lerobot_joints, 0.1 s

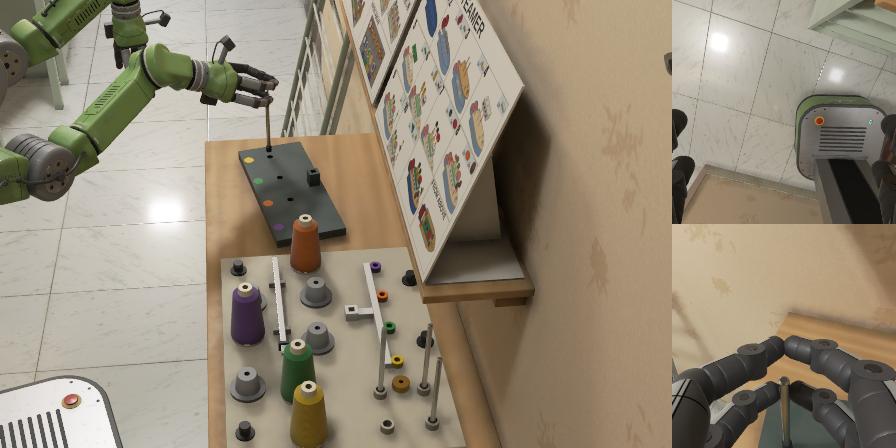R joints -35 -17 74 49 -21 -58 144, 649 65 183, 91 8 -41, 9 -100 1, 0, tips 18 -6 146, 18 7 146, -18 10 147, -18 -10 147. L joints 18 -33 96 54 71 -160 143, 427 310 127, 0 0 -100, 0 -100 0, 126, tips 18 74 147, 18 -74 147, -18 -74 147, -18 74 147. Torso joints 730. Base. Camera 123 -1537 1144, 31 73 -61, 92 -38 1
{"right_j1.pos": -35.4, "right_j2.pos": -16.8, "right_j3.pos": 74.0, "right_j4.pos": 49.2, "right_j5.pos": -21.4, "right_j6.pos": -58.3, "right_j7.pos": 144.3, "right_grip.pos": 0, "right_thumb_x.pos": 18.4, "right_thumb_y.pos": -5.8, "right_thumb_z.pos": 145.7, "right_index_x.pos": 18.4, "right_index_y.pos": 7.3, "right_index_z.pos": 146.0, "right_middle_x.pos": -18.4, "right_middle_y.pos": 9.9, "right_middle_z.pos": 147.0, "right_ring_x.pos": -18.4, "right_ring_y.pos": -10.0, "right_ring_z.pos": 147.0, "left_j1.pos": 17.9, "left_j2.pos": -33.1, "left_j3.pos": 96.4, "left_j4.pos": 53.9, "left_j5.pos": 70.9, "left_j6.pos": -160.4, "left_j7.pos": 143.0, "left_grip.pos": 100, "left_thumb_x.pos": 18.4, "left_thumb_y.pos": 74.0, "left_thumb_z.pos": 146.6, "left_index_x.pos": 18.4, "left_index_y.pos": -74.1, "left_index_z.pos": 146.5, "left_middle_x.pos": -18.4, "left_middle_y.pos": -74.1, "left_middle_z.pos": 146.5, "left_ring_x.pos": -18.4, "left_ring_y.pos": 74.1, "left_ring_z.pos": 146.5, "t1.pos": 730.1, "forward.pos": 0.0, "left.pos": 0.0, "turn_left.pos": 0.0}

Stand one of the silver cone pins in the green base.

{"right_j1.pos": -35.4, "right_j2.pos": -17.0, "right_j3.pos": 73.9, "right_j4.pos": 49.4, "right_j5.pos": -21.4, "right_j6.pos": -58.0, "right_j7.pos": 144.3, "right_grip.pos": 0, "right_thumb_x.pos": 18.4, "right_thumb_y.pos": -3.9, "right_thumb_z.pos": 145.2, "right_index_x.pos": 18.4, "right_index_y.pos": 4.0, "right_index_z.pos": 144.8, "right_middle_x.pos": -18.4, "right_middle_y.pos": 3.4, "right_middle_z.pos": 144.7, "right_ring_x.pos": -18.4, "right_ring_y.pos": -4.2, "right_ring_z.pos": 144.6, "left_j1.pos": 17.9, "left_j2.pos": -33.1, "left_j3.pos": 96.4, "left_j4.pos": 53.9, "left_j5.pos": 71.0, "left_j6.pos": -160.4, "left_j7.pos": 143.0, "left_grip.pos": 100, "left_thumb_x.pos": 18.4, "left_thumb_y.pos": 74.0, "left_thumb_z.pos": 146.6, "left_index_x.pos": 18.4, "left_index_y.pos": -74.1, "left_index_z.pos": 146.5, "left_middle_x.pos": -18.4, "left_middle_y.pos": -74.1, "left_middle_z.pos": 146.5, "left_ring_x.pos": -18.4, "left_ring_y.pos": 74.1, "left_ring_z.pos": 146.5, "t1.pos": 730.2, "forward.pos": -0.1, "left.pos": -0.1, "turn_left.pos": 0.0}
